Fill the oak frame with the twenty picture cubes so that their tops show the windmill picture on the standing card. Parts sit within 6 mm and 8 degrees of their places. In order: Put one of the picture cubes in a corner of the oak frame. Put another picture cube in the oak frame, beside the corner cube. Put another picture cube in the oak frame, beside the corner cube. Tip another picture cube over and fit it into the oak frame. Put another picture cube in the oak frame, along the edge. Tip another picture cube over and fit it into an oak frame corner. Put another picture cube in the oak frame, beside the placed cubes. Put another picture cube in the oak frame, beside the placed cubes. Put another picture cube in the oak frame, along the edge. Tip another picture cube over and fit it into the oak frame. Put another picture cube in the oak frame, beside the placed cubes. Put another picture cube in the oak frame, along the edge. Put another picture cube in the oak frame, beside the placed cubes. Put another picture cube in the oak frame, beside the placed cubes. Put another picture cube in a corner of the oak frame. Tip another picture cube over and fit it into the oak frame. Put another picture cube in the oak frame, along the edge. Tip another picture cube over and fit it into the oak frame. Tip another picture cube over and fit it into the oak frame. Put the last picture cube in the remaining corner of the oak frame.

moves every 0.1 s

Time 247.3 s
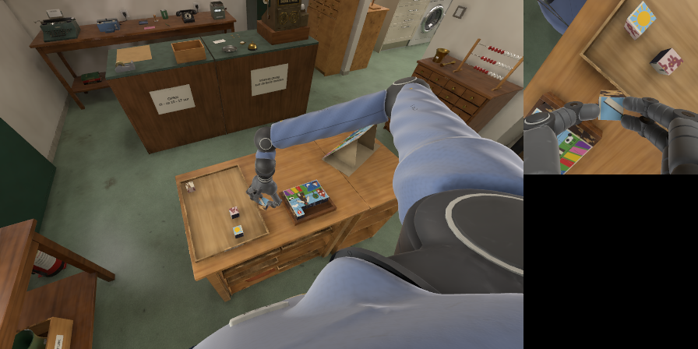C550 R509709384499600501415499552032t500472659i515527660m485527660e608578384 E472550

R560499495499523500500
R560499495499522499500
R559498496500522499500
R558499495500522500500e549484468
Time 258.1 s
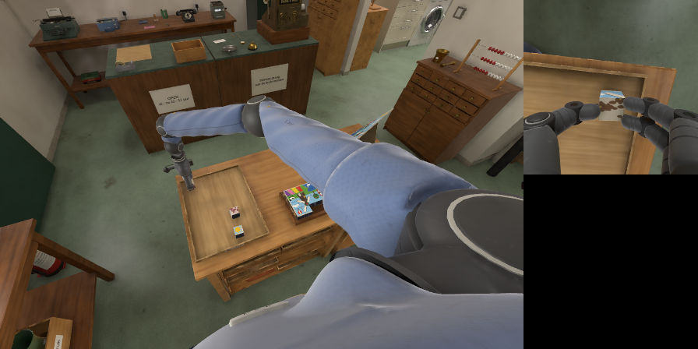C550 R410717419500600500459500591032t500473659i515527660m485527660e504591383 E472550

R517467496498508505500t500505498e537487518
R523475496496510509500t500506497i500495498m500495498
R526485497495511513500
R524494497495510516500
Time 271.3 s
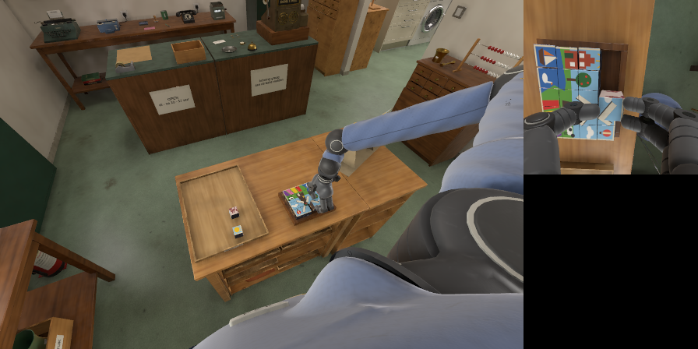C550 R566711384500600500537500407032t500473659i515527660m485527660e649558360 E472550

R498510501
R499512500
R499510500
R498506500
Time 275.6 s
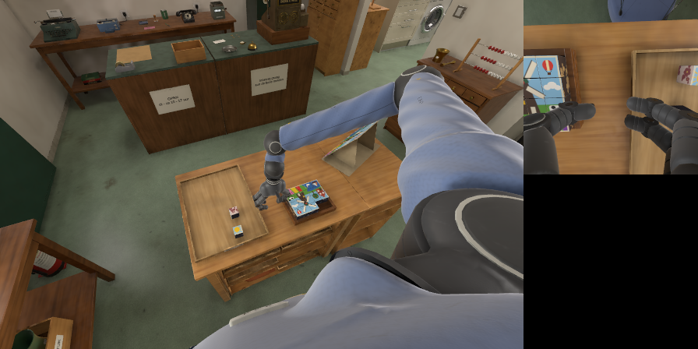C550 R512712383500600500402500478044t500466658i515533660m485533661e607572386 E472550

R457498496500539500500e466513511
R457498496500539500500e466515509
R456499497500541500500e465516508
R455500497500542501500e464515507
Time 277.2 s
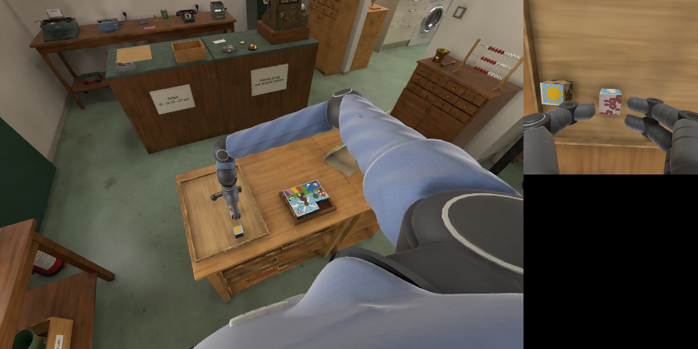C550 R469720381500600500463500593044t500466658i515533660m485533661e568591392 E472550

R500513498
R500507498
R500502499
hold
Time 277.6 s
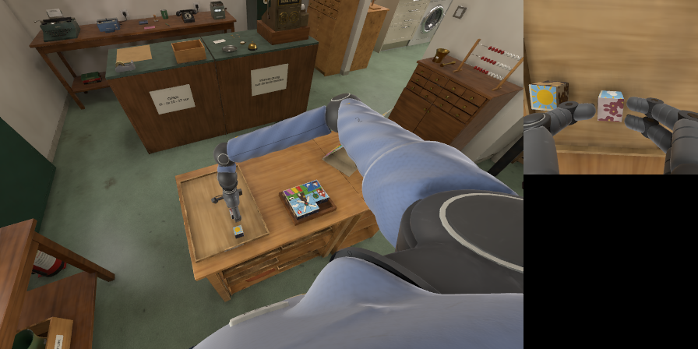C550 R470725380500600500462500593044t500466658i515533660m485533661e568594391 E472550

hold
Rt500505500i500496500m500495499
Rt500512500i500488500m500488499
Rt500505500i500495500m500496500
Ri500499499m500499499
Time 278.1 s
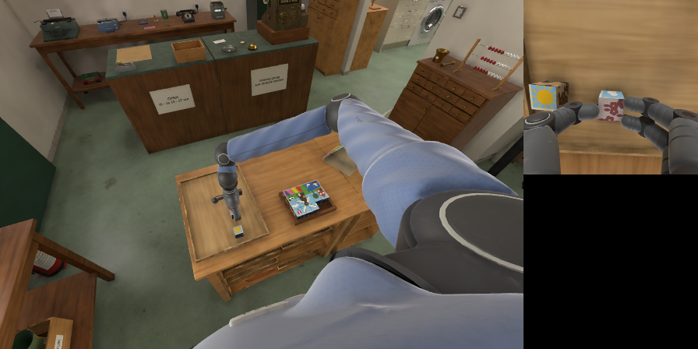C550 R470725381500600500462500593033t500471659i515527661m485527660e568594391 E472550

Rt500501498m500500499
Rt500503498i500499499m500498499
hold
R499494499
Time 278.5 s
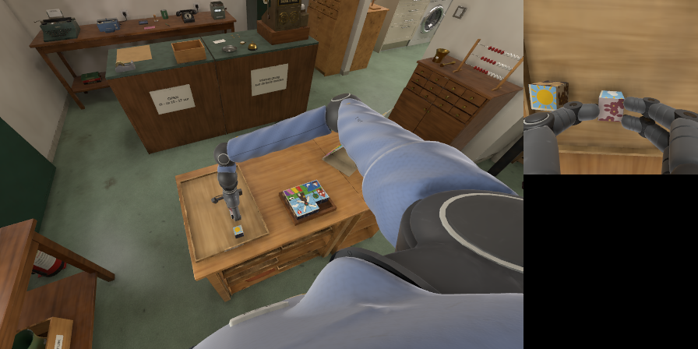C550 R470725381500600500462500593033t500472658i515528659m485527660e568594391 E472550

R499488499
R500479498500501500500i500498500
R500471498t500503499m500497499e505483505
R499469499t500504499i500497499
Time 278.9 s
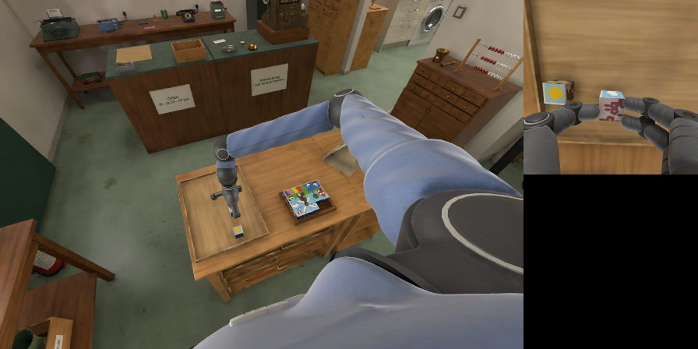C550 R469716380500600500463500593032t500472658i515527660m485527660e569589392 E472550

R499472500499500501500m500496499
R500481500497501508500t500505499i500496499
R500490501494502515500t500505498i500495498m500495498e551499491
R502496502491502522500t500506497e567500484
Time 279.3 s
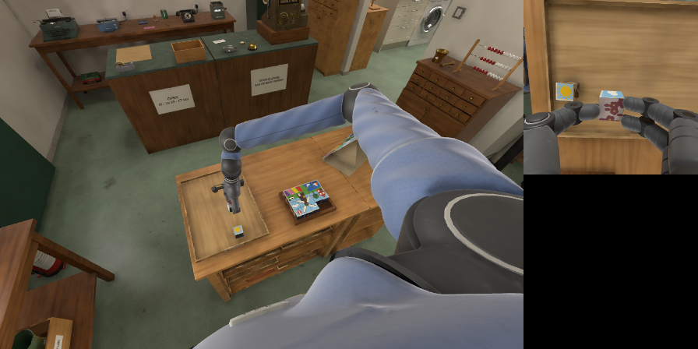C550 R469708381488599496465500594032t500472659i515527660m485527660e581586392 E472550

R502499502490501528500t500506497m500494498e575505476
R502500504489501533500
R502501504488502536500
R502501505488502537500
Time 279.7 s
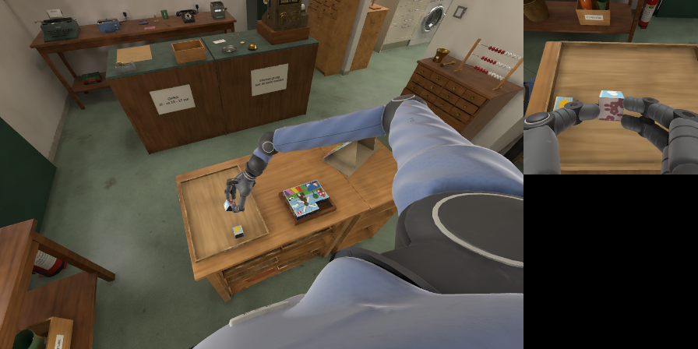C550 R468708382447582480467501594032t500473659i515527660m485527660e610591379 E472550

R502504504489502537500e541528466
R502509503490502533500e524531472
R502514502492502529500e510537476
R501517501494503522500e500536481
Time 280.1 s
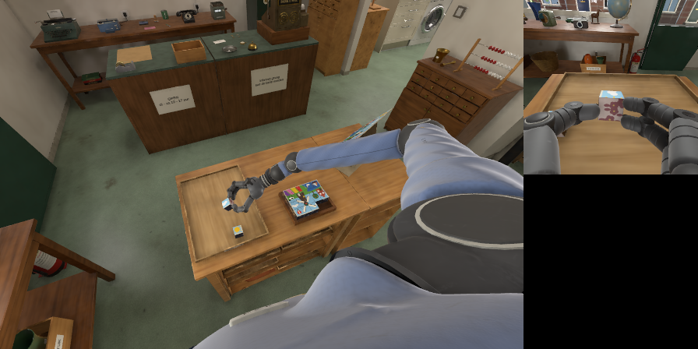C550 R467711383416545471468501595032t500473659i515527660m485527660e621603368 E472550

R502519500496502515500
R501515500499502509500
R500509499500501504500
R500503499
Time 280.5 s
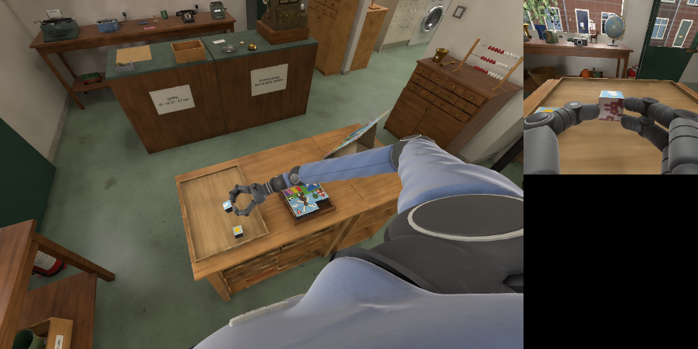C550 R467717384409532471470500595032t500472659i515527660m485527660e619612364 E472550

R499501498500501501500
hold
hold
hold
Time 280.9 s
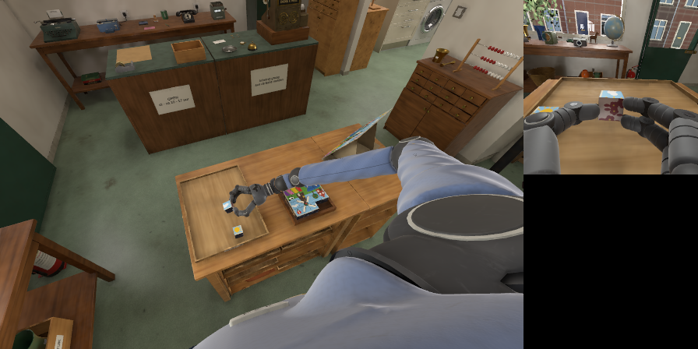C550 R467718384409531472471499596032t500472659i515527660m485527660e619613364 E472550

R500504499
R499510499
R499514498
R499515498
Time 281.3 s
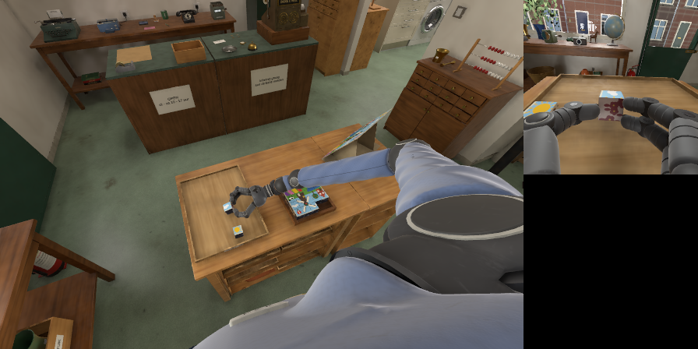C550 R467722384409530472470499596032t500472659i515527660m485527660e617615363 E472550

R500512499
R500507499
R500502499500500499500
hold
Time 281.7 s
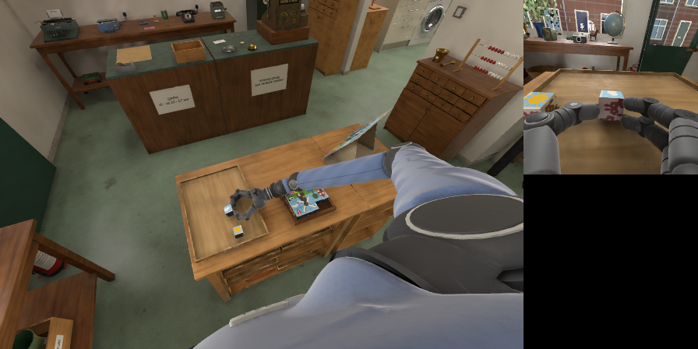C550 R467726384409531472471500596032t500472659i515527660m485527660e616618363 E472550

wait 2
Rt500505498i500496499m500496499
Rt500502500i500499500m500499500
Rt500499500i500501500m500501500
Rt500497500i500502500m500502500
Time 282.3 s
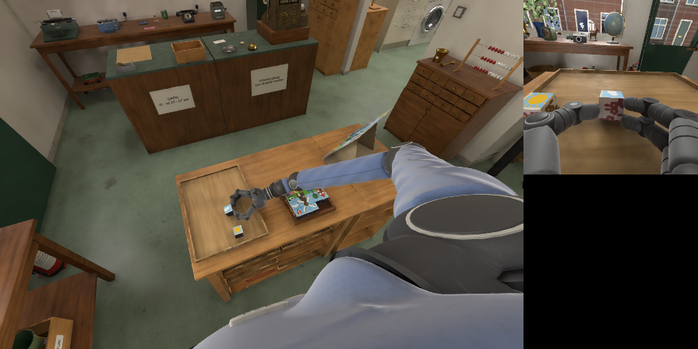C550 R467726384409531472471500596032t500472659i515527660m485527660e616617363 E472550

Rt500496500i500504500m500504500
Rt500492501i500509503m500508502
Rt500492503i500508503m500509503
Ri500506503m500507503
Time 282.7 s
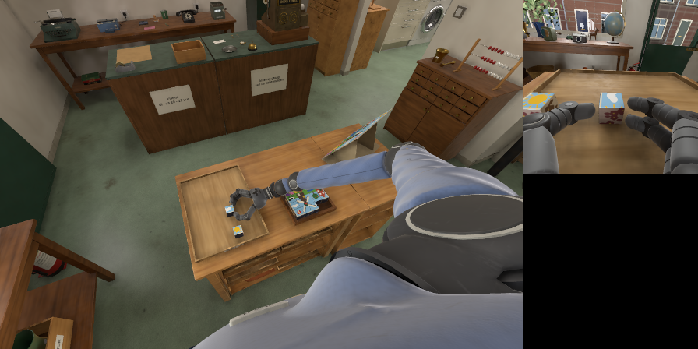C550 R467726384409531472471500596049t500464661i515535663m485535662e616617363 E472550

hold
Rm500501501
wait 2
R500498499
R500494499
R499488499
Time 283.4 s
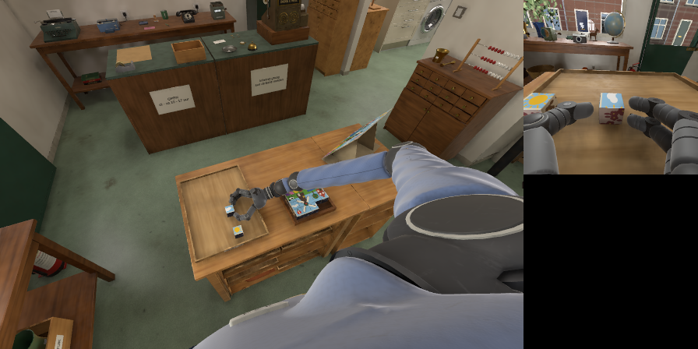C550 R467726384409531472471500596052t500462662i515536663m485537664e616617363 E472550

R499479499500498499500e503487507
R499472499501496497500
R499473500503491493500e499478514
R497478499504485490500e487478520
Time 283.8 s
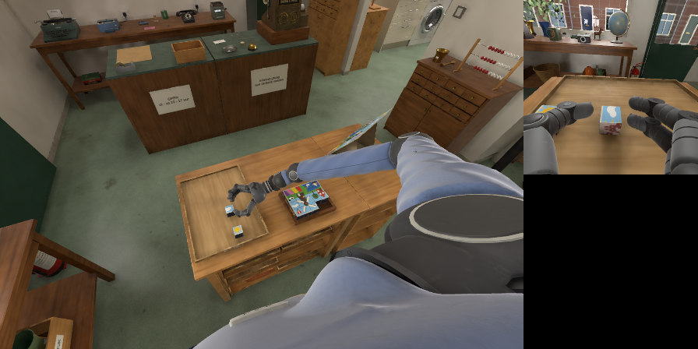C550 R467716384413536467464500593052t500462662i515536663m485537664e618609367 E472550

R496485500507480486500e471478528
R495493500510477483500e458482531
R495495500511475483500e451488529
R496495499513474484500e447489528
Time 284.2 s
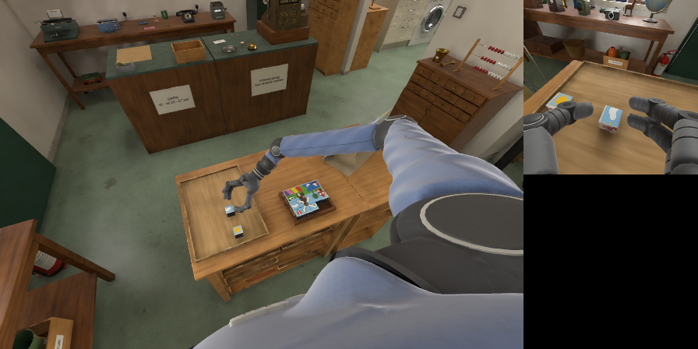C550 R466713384436558450437498578052t500462662i515537663m485537664e604602378 E472550

R495495498515473484500
R495496497517471484500
R495496498520470485500
R495496497522470488500
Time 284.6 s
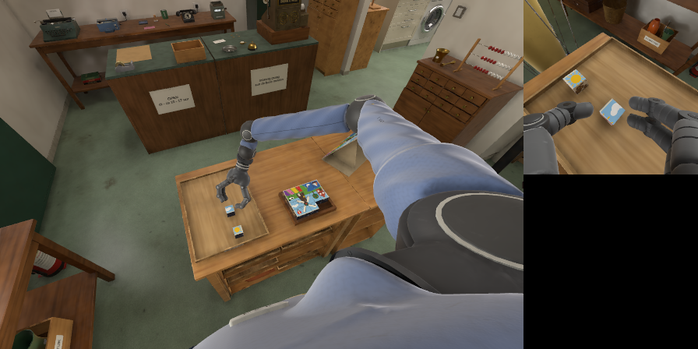C550 R466712383473582449411498545052t500462662i515537663m485537664e581592389 E472550

R496497496524470490500
R497498496524470493500e458474513
R497500495524471496500e465478510
R497504495523473498500e476489505
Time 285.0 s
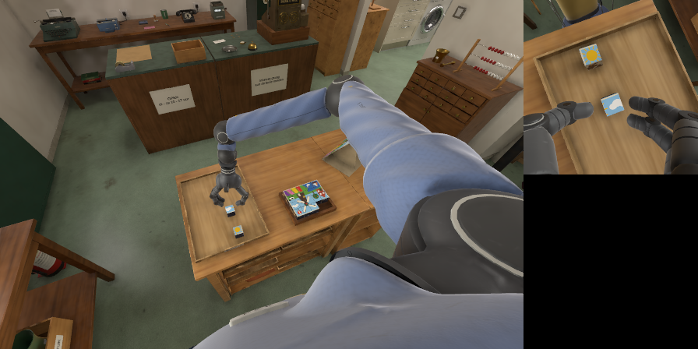C550 R466712383498597476400498501052t500462662i515537663m485537664e565581395 E472550

R498509496519477500500e485501501
R499512497515481501500e493506499
R499513497511487501500
R499509497506494501500
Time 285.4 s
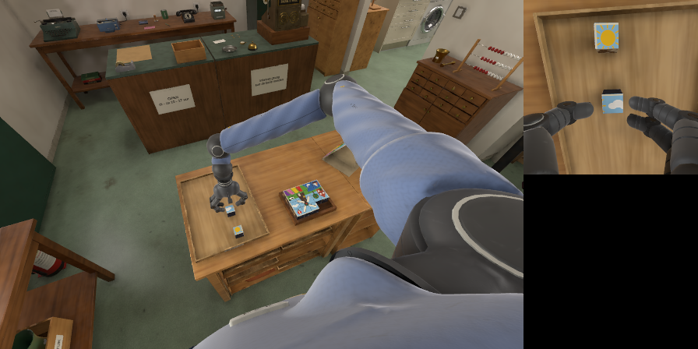C550 R465718383501600498404500472052t500462662i515537663m485537664e561582395 E472550

R499504498503498501500
R499501498
hold
R500499499
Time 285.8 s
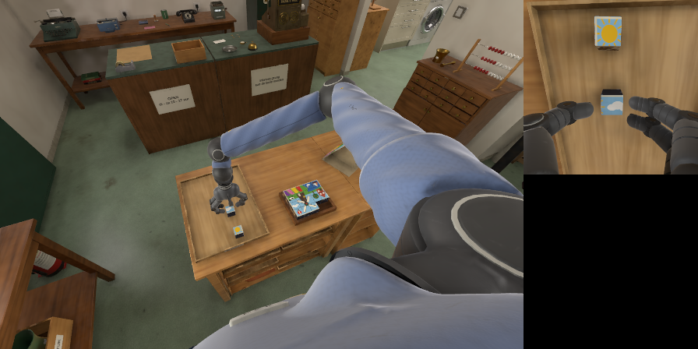C550 R465719382500600500404500471052t500462662i515537663m485537664e561583395 E472550

hold
hold
hold
R498506499500496500500t500502498
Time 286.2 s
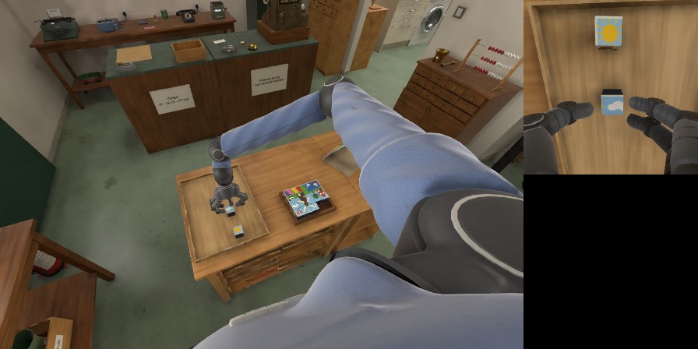C550 R465720383500600500405500470052t500462662i515537663m485537664e561583395 E472550

R497513500500494500500t500503498i500498500m500498500
R497512500500496499500t500503497i500497497m500497496
R499507500t500501500i500499500m500499500
Rt500502500i500498500m500498500
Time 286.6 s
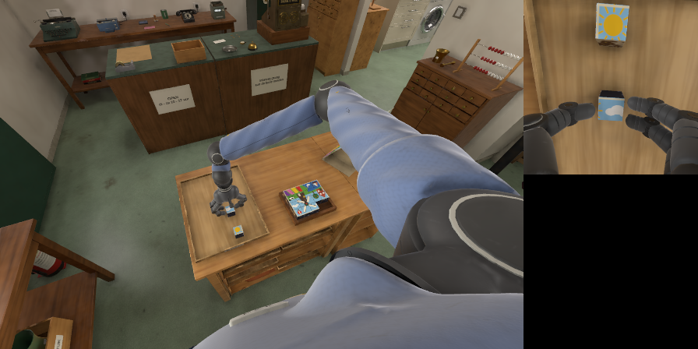C550 R465725383501600500406501465047t500465660i515535662m485535662e558585394 E472550

R500499499t500504499i500497500m500497500
Rt500505498i500496498m500496498
Rm500497499
Rt500505500i500500498m500500498
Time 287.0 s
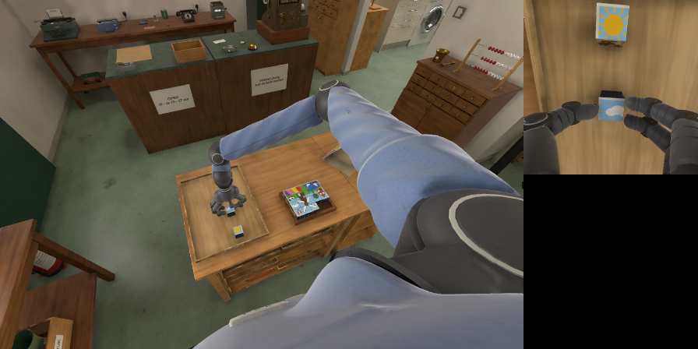C550 R464725383500600500406500465040t500469658i515531661m485532661e558585394 E472550

Rt500505500i500494499m500493499
hold
Ri500493499
Rt500498499i500500499m500499499
Rt500501498i500499499m500499498
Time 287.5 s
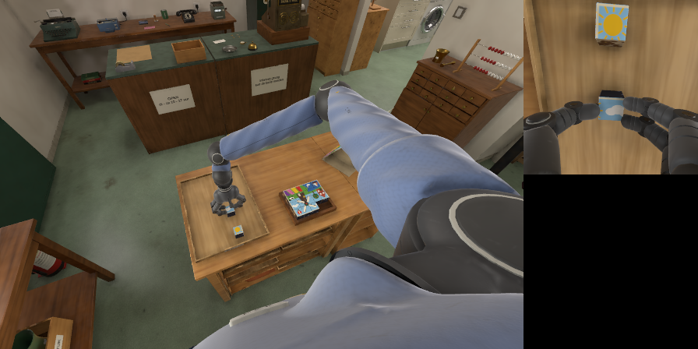C550 R464724383500600500406500465032t500472659i515527660m485527661e558585395 E472550

Rt500504497i500498499m500497498
Rt500502499m500498499
Rt500504499i500497499m500496499
Ri500496499
Rt500505499
R500494498t500505498i500495499m500495499
R501487498t500506498
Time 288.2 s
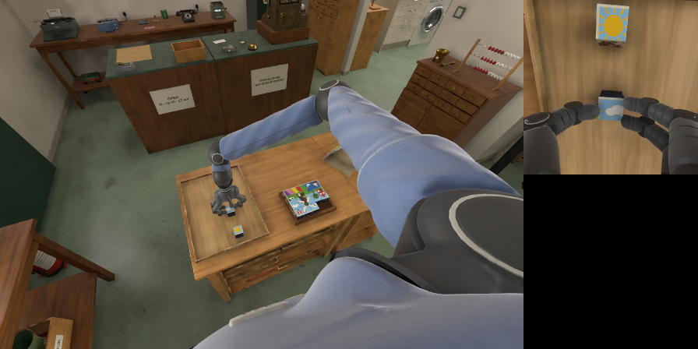C550 R465724383500600500406500465032t500472659i515527660m485527660e559585395 E472550

R505476499
R511468499e518481504
R524469500e528478503
R537475500
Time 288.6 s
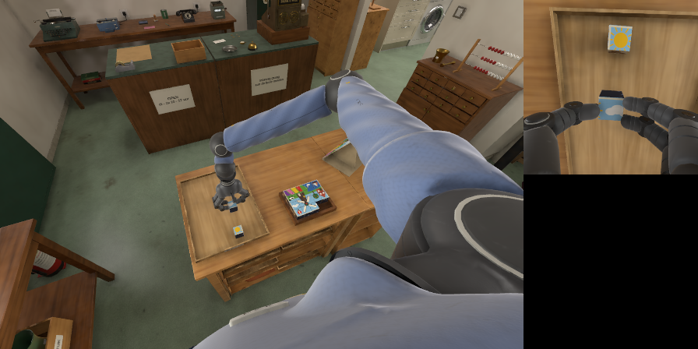C550 R471712383500600501406500465032t500472659i515527660m485527660e567577396 E472550

R550485501
R558494502499499500500
R562498501e560491487
R562498501e559490484
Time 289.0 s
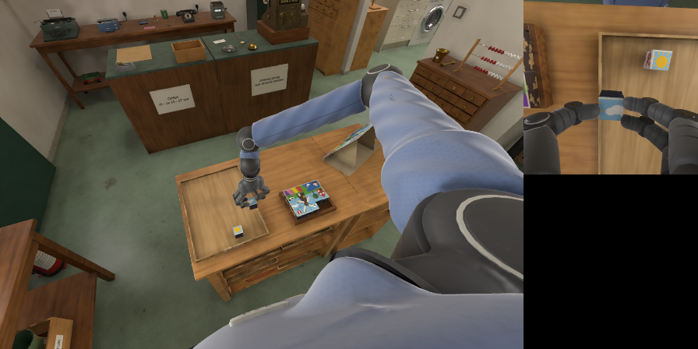C550 R495708384500600500407500464032t500472659i515527660m485527660e591572392 E472550

R563499501e560491480
R564499501e559490477
R563499501500499500500e558489474
R563499502e556490471
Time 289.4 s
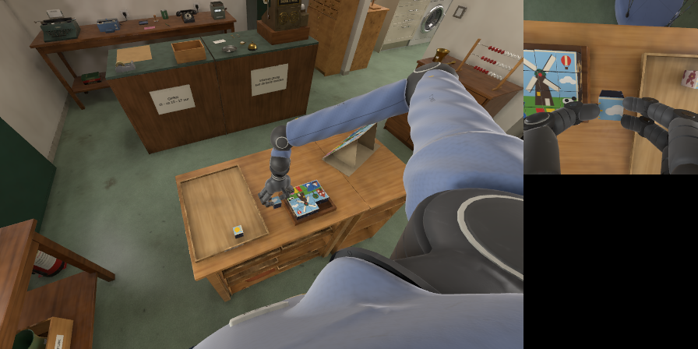C550 R523709385500600500407500463032t500472659i515527660m485527660e617568382 E472550

R563499502e555490468
R564499501e553491465
R563499501e550489464
R562498501e546489463
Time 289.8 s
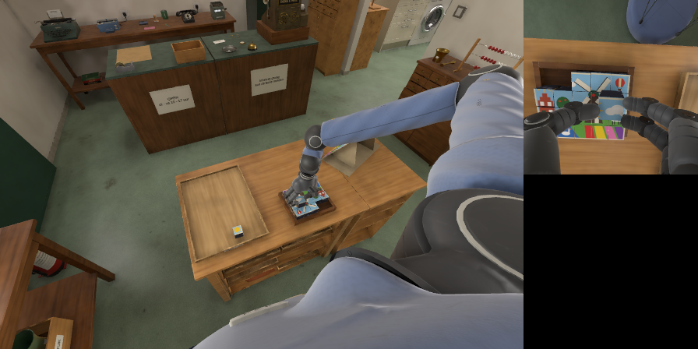C550 R552709387500600500407499463032t500472659i515527660m485527660e641563367 E472550

R555498502e539490466
R547499501501499499500e529492472
R533500501
R521501500
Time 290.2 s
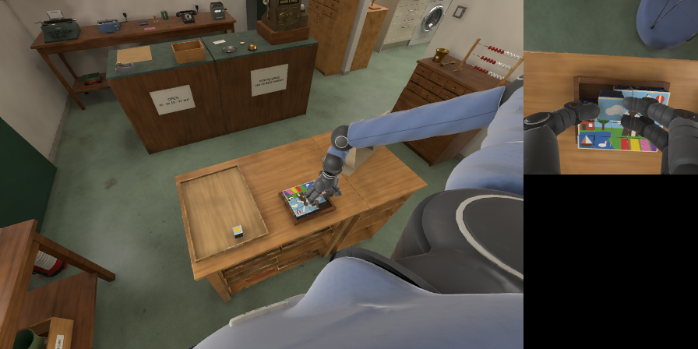C550 R572709388500600500407500462032t500472659i515527660m485527660e654559354 E472550

R510501499
R503500499
hold
R499499499
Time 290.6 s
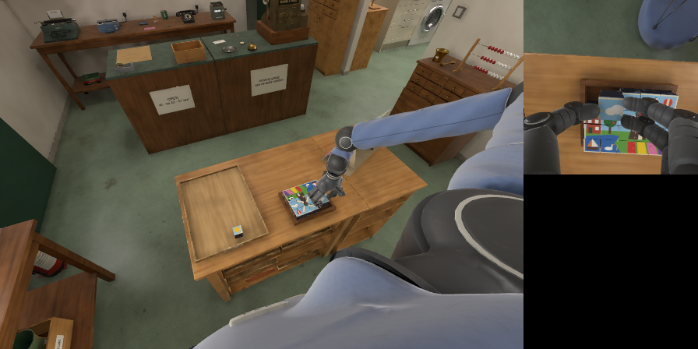C550 R575710388500600500407500462032t500472659i515527660m485527660e656559353 E472550

hold
hold
R500503499
R500508500
R500512500
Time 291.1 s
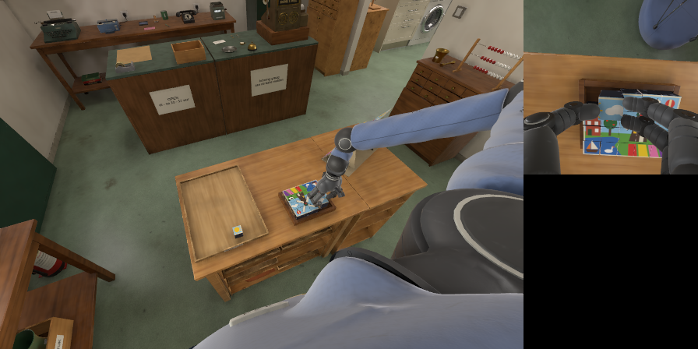C550 R575712388500600500407500462032t500472659i515527660m485527660e655560354 E472550

R500512499
R499509499
R498506500501500501500
R498504500
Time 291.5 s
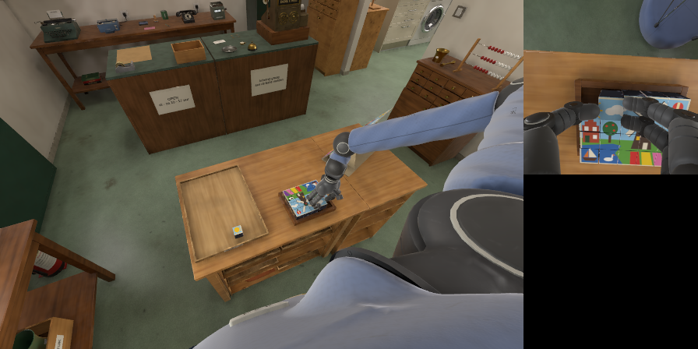C550 R575717389500600501407500462032t500472659i515527660m485527660e653562355 E472550

R499503499
R499505499
R499507499
R499505499
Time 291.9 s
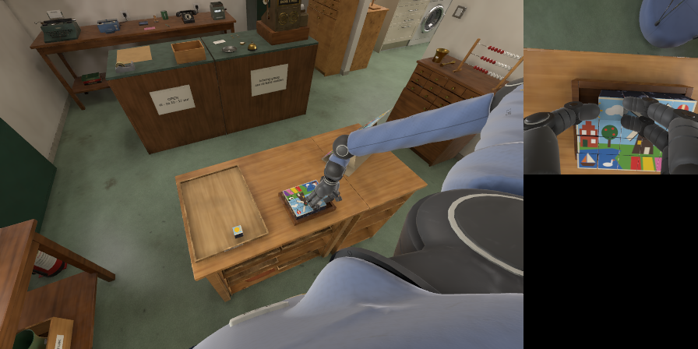C550 R574721389499600501407500462032t500472659i515527660m485527660e652563356 E472550

R499503498
hold
R499500498
hold
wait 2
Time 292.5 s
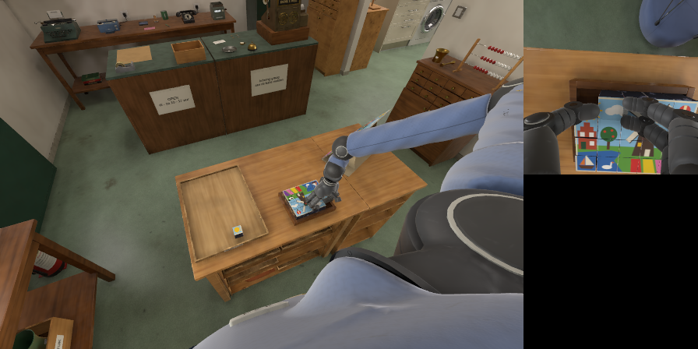C550 R574721389499600501407500462032t500472659i515526660m485526660e652564357 E472550

hold
Rt500505498i500497499m500497499
Rt500501500i500499500m500499500
Rt500499500i500501500m500501500
Rt500497500i500503500m500503500
Rt500496500i500505500m500505500
Rt500495500i500506501m500506501
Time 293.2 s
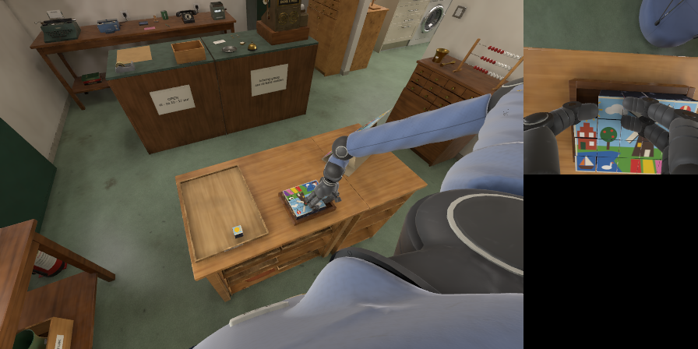C550 R574722389499600501407500462035t500470659i515527659m485527659e652564357 E472550

Ri500507501m500507501
Ri500507501m500506501
Ri500506501m500506501
Ri500505502
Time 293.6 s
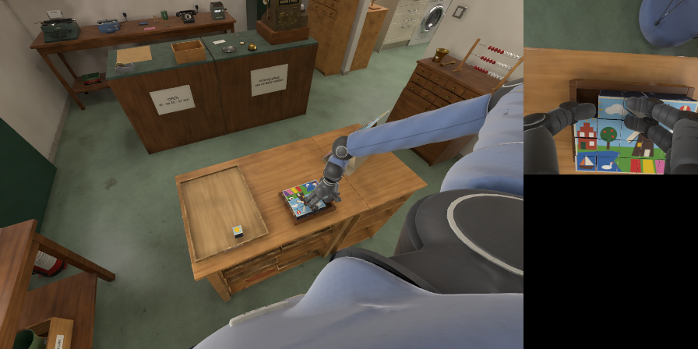C550 R574721389499600501407500462044t500466659i515533659m485532659e652564357 E472550

hold
R500499499
R500498499i500503502m500502501
R500494499m500501501
R499489498i500502502m500499501
